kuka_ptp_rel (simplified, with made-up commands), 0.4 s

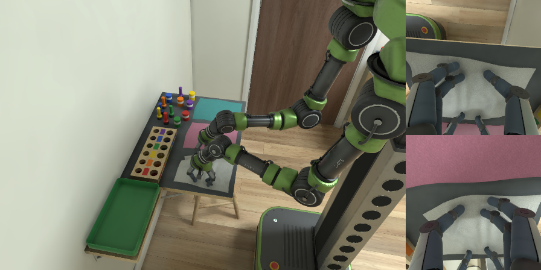R joints -19 5 91 -16 -58 -156, 545 -85 18, 1 0 -100, -100 2 -1, 34, tips 0 -25 146, 12 33 147, -12 19 146. L joints -22 7 89 -16 -58 -155, 546 60 18, 0 0 -100, 100 -2 0, 38, tips 0 27 146, 12 -33 147, -12 -23 147. Torso joints 631. Base. Camera 390 842 1045, 14 -71 -69, -98 -19 0

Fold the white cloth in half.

R: PTP_REL {A1 0.02, A2 0.05, A3 -0.10, A4 0.02, A5 0.03, A6 -0.02}
R: GRIP(30.3)
R: SET_thumb({thumb_x 0.0, thumb_y -2.2, thumb_z -0.4})
R: SET_middle({middle_x 0.0, middle_y -5.8, middle_z 0.1})
L: PTP_REL {A1 0.02, A2 0.05, A3 -0.10, A4 0.02, A5 0.03, A6 -0.01}
L: GRIP(27.2)
L: SET_thumb({thumb_x 0.0, thumb_y -7.9, thumb_z -1.9})
L: SET_index({index_x 0.0, index_y 4.6, index_z -1.1})
L: SET_middle({middle_x 0.0, middle_y 3.2, middle_z -1.5})
